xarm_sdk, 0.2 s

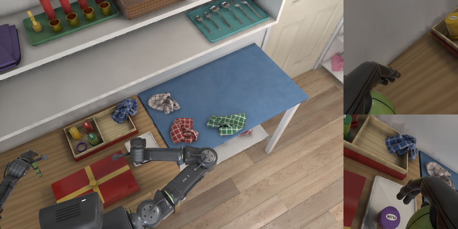R 395 -284 907, 1 1 -100, 97 -25 0, 62, tips 15 9 124, 24 85 125, 6 85 125, -10 40 66, -21 39 60. L 541 178 937, 0 0 -100, -100 0 0, 96, tips 15 12 123, 21 -106 124, 4 -106 125, -13 -107 122, -28 -104 102. Base. Camera -255 -215 2206, 50 -21 -84, -44 -90 -4
right.set_servo_cartesian([394.6, -284.1, 907.1, 179.7, -0.5, 75.5])
right.set_gripper_position(545)
right.move_thumb(14.9, 8.6, 124.3)
right.move_index(23.8, 85.3, 125.4)
right.move_middle(6.3, 85.1, 125.1)
right.move_ring(-9.7, 39.8, 65.9)
right.move_little(-21.0, 38.8, 59.8)
left.set_servo_cartesian([540.9, 178.5, 937.4, 179.9, 0.1, -90.0])
left.set_gripper_position(850)
left.move_thumb(15.0, 12.0, 123.1)
left.move_index(21.1, -105.6, 124.2)
left.move_middle(4.0, -106.2, 125.3)
left.move_ring(-12.6, -106.9, 121.5)
left.move_little(-28.2, -104.4, 102.2)
base.move(0.0, 0.0, 0.0)

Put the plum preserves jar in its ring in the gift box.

right.set_servo_cartesian([394.9, -282.6, 906.9, 179.7, -0.4, 75.5])
right.move_thumb(14.9, 8.7, 124.3)
right.move_index(23.8, 85.2, 125.4)
right.move_middle(6.3, 85.2, 125.1)
right.move_ring(-9.7, 39.8, 65.4)
right.move_little(-20.8, 38.7, 59.8)
left.set_servo_cartesian([541.0, 178.4, 937.3, 179.9, 0.0, -90.0])
